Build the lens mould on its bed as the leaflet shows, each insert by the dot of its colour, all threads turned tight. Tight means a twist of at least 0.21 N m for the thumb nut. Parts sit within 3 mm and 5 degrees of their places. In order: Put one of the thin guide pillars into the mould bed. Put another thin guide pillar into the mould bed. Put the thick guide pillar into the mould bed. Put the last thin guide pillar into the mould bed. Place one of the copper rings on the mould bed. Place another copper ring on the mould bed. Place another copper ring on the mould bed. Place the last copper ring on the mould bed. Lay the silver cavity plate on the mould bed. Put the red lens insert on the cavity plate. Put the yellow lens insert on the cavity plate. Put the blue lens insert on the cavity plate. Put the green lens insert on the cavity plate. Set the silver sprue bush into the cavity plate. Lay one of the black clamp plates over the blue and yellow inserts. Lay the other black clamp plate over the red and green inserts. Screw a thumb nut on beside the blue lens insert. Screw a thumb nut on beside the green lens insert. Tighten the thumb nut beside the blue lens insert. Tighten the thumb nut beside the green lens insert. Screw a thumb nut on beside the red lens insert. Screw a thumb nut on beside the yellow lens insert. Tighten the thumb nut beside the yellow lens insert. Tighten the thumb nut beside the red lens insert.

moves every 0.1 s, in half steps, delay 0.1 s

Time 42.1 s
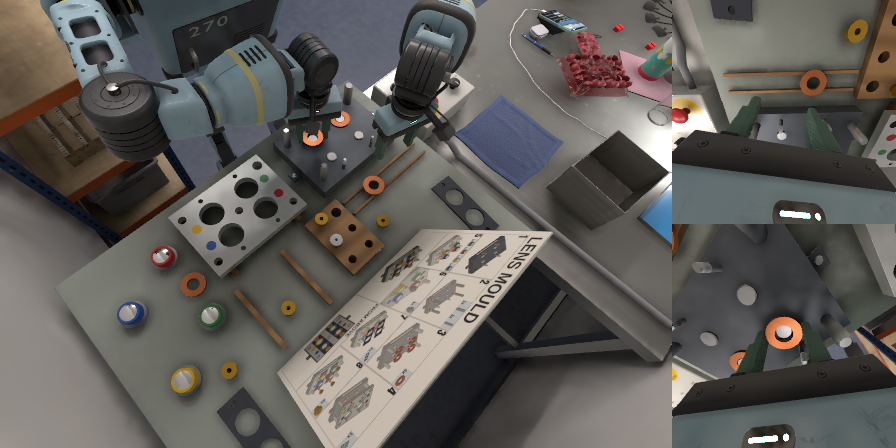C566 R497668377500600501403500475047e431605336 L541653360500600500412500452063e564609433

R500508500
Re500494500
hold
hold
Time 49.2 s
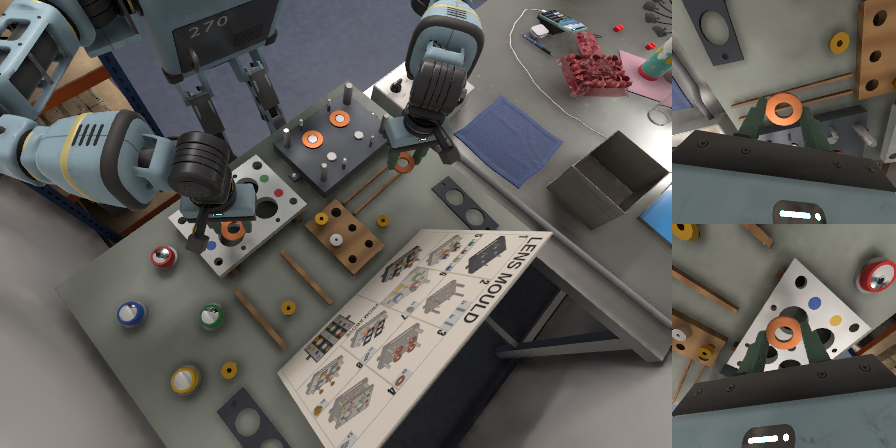C566 R463657318500600500400500493045e386602326 L546654352500600500403500475047e560609428

R587478591502492500500
R587478591502492500500
R586478589500490500500
R587484591500490500500
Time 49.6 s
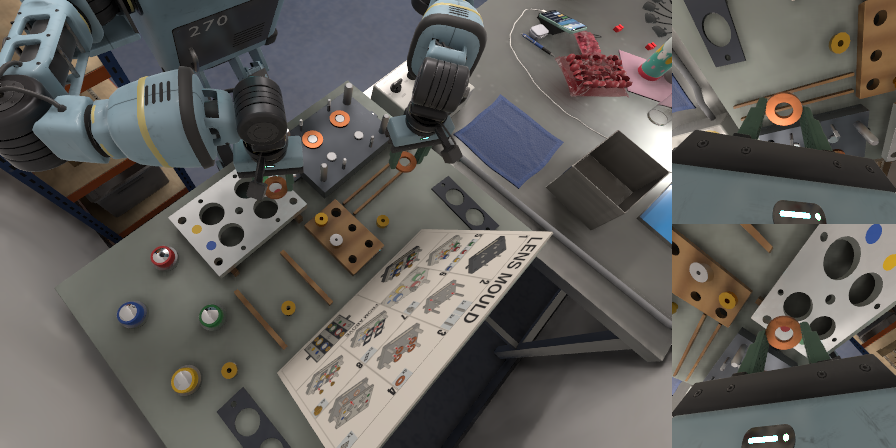C566 R482652337500600500401500486045e406598328 L547653352500600500403500476047e560609428

R585492589500490498500e594488532
R579506584500492498500e586492535
R571520574500492500500
R552540554
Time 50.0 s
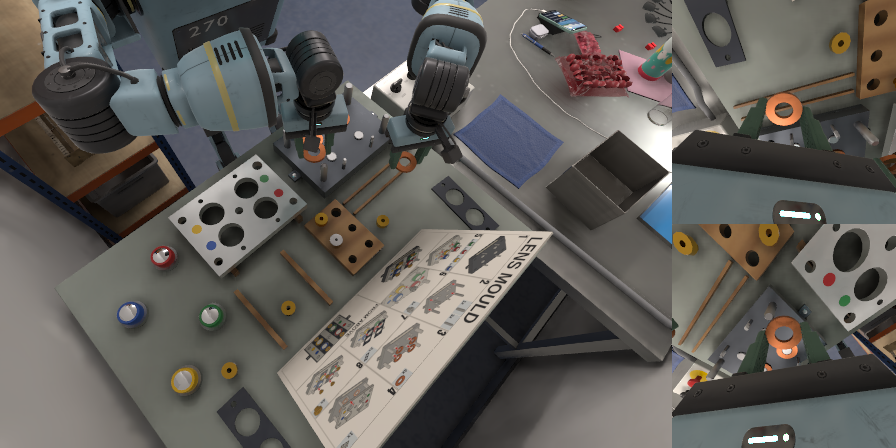C566 R500650357500600500402500479045e426596335 L547653352500600500403500476047e560609428

R530556532500496500500
R513556513
R503548503
R500532498
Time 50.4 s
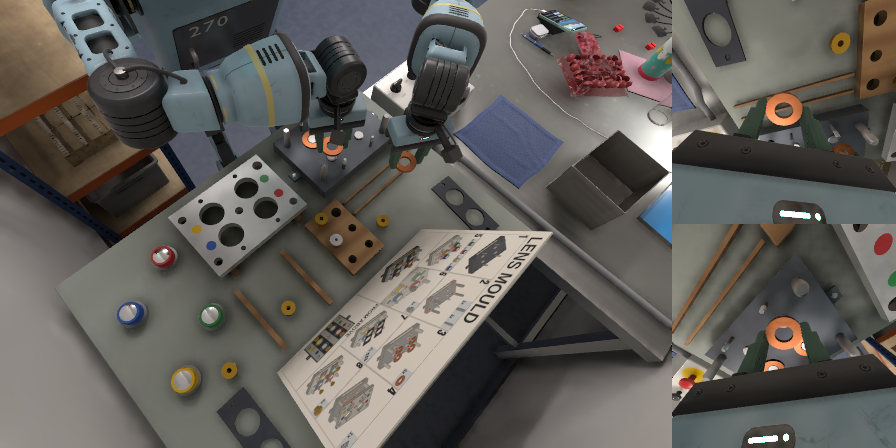C566 R508661365500600500403500476045e436602339 L547653352500600500403500476047e560609428

R500516498
hold
hold
R500500500
